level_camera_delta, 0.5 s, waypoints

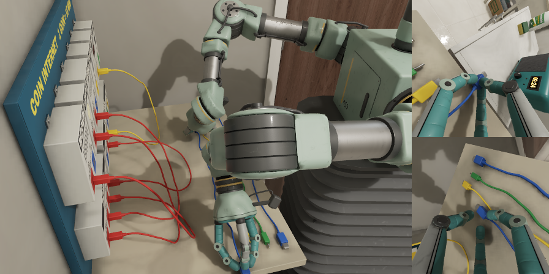R -29 617 928, -15 70 69, 15 71 -69, 28, tips 0 -22 147, 19 11 147, -19 11 146. L 78 617 411, 17 71 -69, 17 -71 -69, 8, tips 0 6 144, 14 -6 146, -14 -6 146. Base. Camera 1504, 0 58 81, 100 0 0

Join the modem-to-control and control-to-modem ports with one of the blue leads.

R500519516500502500498t500503500i498499500m502499500 L500500500500500500492t500500500i480503489m521502489 B500500500
